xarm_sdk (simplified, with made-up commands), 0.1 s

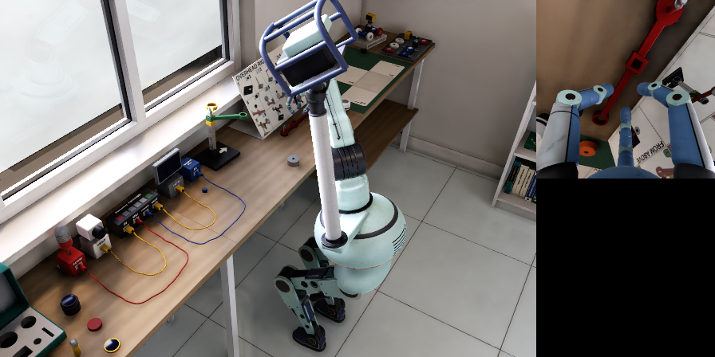R 397 -407 66, 0 -1 -100, 100 -2 0, 40, tips 0 -28 146, 24 14 147, -24 14 147. Base. Camera -625 1346 1309, 44 -64 -63, -83 -56 0
arm.set_servo_cartesian([397.2, -407.3, 65.7, -179.9, 0.5, 89.0])
arm.set_gripper_position(239)
arm.move_thumb(0.0, -28.2, 146.2)
arm.move_index(24.4, 13.6, 146.9)
arm.move_middle(-23.9, 14.1, 146.7)
base.move(0.0, 0.0, 0.0)

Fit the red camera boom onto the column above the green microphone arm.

arm.set_servo_cartesian([397.5, -405.9, 59.7, -179.9, 0.4, 89.0])
arm.move_thumb(0.0, -28.4, 146.0)
arm.move_index(24.3, 13.6, 146.9)
arm.move_middle(-23.9, 14.2, 146.0)
